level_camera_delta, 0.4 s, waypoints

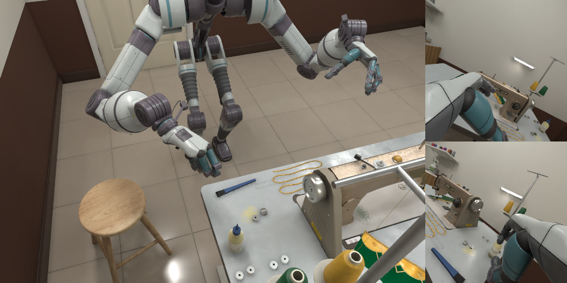R -14 708 539, 35 88 -32, 59 -47 -66, 19, tips 24 30 133, 25 85 135, 8 54 92. L 466 602 862, -60 46 -65, -67 15 73, 119, tips 21 13 152, 30 -130 154, 6 -130 154. Camera 847, 0 72 69, 100 0 0

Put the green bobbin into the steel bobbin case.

R631573432488479535499t500501500i500500500m500500501 L500500500500500500500
